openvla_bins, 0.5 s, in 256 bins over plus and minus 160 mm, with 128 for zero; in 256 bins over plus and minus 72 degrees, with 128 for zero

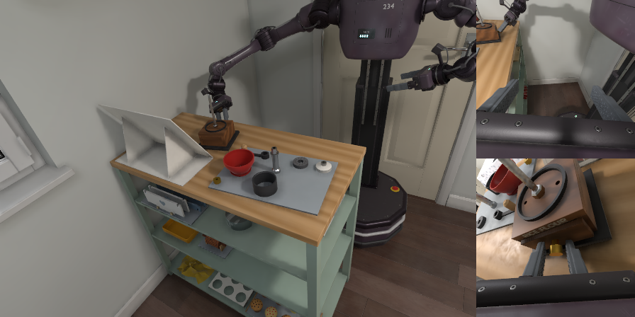R -68 -165 1370, 17 93 -33, -74 34 58, 30. L 582 -279 1074, -60 -2 80, 70 -50 51, 110. Base. Camera 1574, -15 -80 -58

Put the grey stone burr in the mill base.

138 104 147 128 128 127 78 128 128 128 128 128 128 255 128 128 128
